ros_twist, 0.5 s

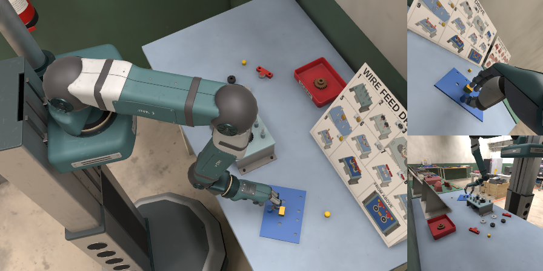R 436 -154 902, 27 -12 -95, 87 -40 30, 24, tips 15 27 124, 24 67 125, 7 66 125. Base. Camera 315 -617 2138, -1 51 -86, 98 -18 -12

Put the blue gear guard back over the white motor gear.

twist: {linear: {x: 0.013, y: -0.008, z: -0.031}, angular: {x: 0.00, y: 0.00, z: 0.00}}
gripper: {position: 0.024}
thumb: {thumb_x: 0.000, thumb_y: 0.000, thumb_z: 0.000}
index: {index_x: 0.000, index_y: 0.000, index_z: 0.000}
middle: {middle_x: 0.000, middle_y: 0.000, middle_z: 0.000}
cmd_vel: {linear: {x: 0.000, y: 0.000}, angular: {z: 0.000}}
